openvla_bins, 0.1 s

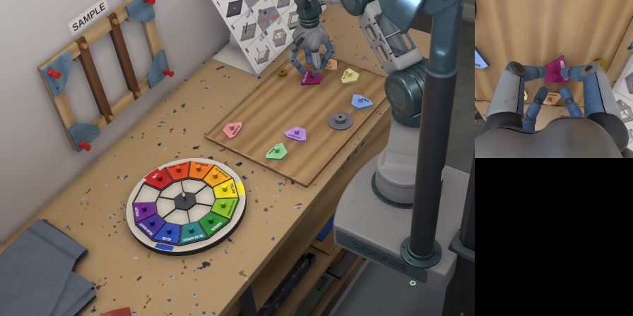R 232 -286 2078, 13 69 71, -20 -69 70, 42, tips 0 -31 158, 30 0 157, 0 30 157, -30 0 158. Base. Camera 1388, -13 -68 -72

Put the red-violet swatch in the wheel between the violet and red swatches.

128 129 129 128 128 128 67 128 128 128 128 128 128 128 128 128 128 128 128 128 128 128
